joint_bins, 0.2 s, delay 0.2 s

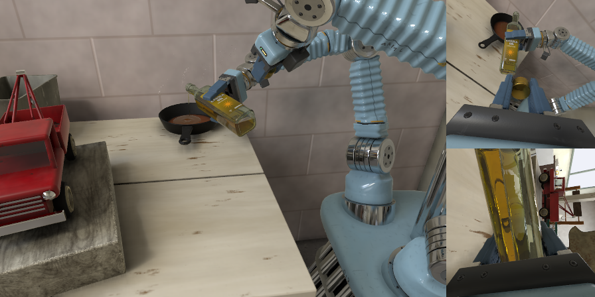R joints -39 2 -40 105 58 42 -2, 560 -146 846, 62 70 -35, 23 27 94, 66. L joints -22 8 5 68 21 82 154, 447 31 990, 17 -75 -64, -82 -47 33, 31. Torso joints 220. Camera 539 637 1132, -1 -88 -47, -100 1 -1

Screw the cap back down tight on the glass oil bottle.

123 124 134 124 96 119 135 152 128 128 128 128 128 128 128 0 128
